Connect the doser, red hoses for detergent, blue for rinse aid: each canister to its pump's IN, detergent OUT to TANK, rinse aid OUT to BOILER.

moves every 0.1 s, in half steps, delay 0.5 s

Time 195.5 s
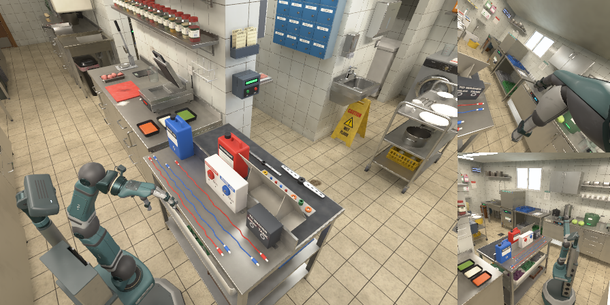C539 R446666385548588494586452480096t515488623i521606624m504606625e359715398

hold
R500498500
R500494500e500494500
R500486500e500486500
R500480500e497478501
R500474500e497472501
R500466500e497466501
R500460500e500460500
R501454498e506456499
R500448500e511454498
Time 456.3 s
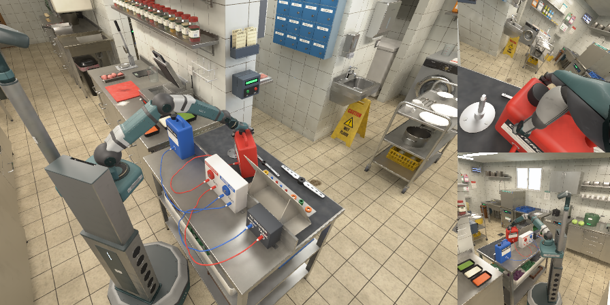C539 R523722567502598520594492532096t519496624i521618616m507615622e428633503

hold
hold
R486524500492500512500
hold
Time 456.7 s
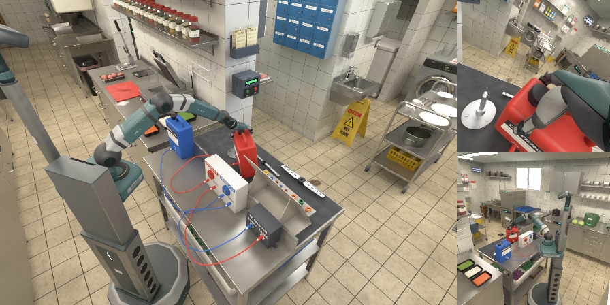C539 R522722566502598519594492533096t517496624i521618616m507615622e428632503

R486524503
Rt507530502
hold
hold
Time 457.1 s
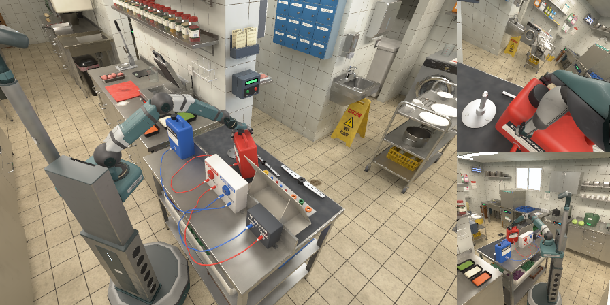C539 R521722565501598519594493533096t513496624i521617616m506615622e428632503

hold
hold
hold
R489518502
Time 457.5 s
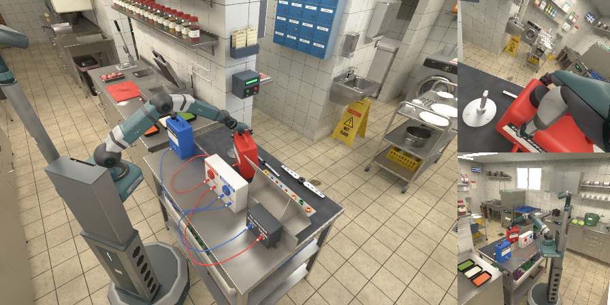C539 R521722565500598518594494533096t510495623i520617616m505615622e428632503

R487512501t509532502i501469508
R486506503494498505500
R487498501
R489492498495498504500
